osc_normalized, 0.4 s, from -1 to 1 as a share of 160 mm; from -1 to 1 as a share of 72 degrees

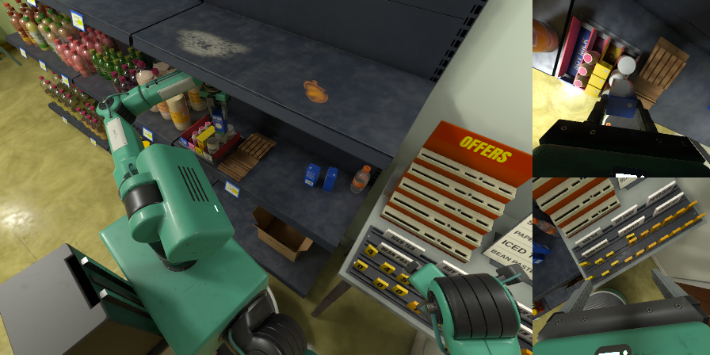R 357 -409 372, 41 -9 -91, -21 -98 0, 110. L 501 487 207, 0 -1 -100, 46 -89 1, 48. Base. Camera 40 -248 916, 43 41 -81, 71 -70 2

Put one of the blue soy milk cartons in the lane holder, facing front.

[0.001, 0.002, 0.000, 0.000, 0.000, 0.000, -1.00, -0.311, 0.605, 0.000, -0.003, 0.000, -0.157, 0.20, 0.000, 0.000, 0.000]
